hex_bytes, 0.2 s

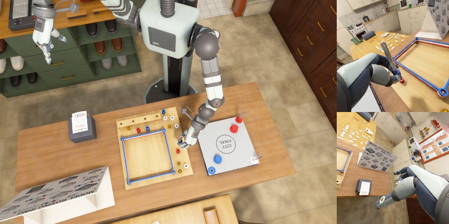R -390 603 496, 0 100 0, -38 0 -92, 61, tips 13 -11 103, 13 89 104, 5 36 63, -8 34 55. L 48 1012 294, -49 87 4, 9 1 100, 15, tips 13 -27 104, 20 -54 105, 5 -54 105, -9 -35 47. Base. Camera 1137, -1 92 40, 100 1 0

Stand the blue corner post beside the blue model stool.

8008008008008008003DE8008008008008008008008008008008008006816C87508D07F367FFFF800800800800800800800800800800800800800800800
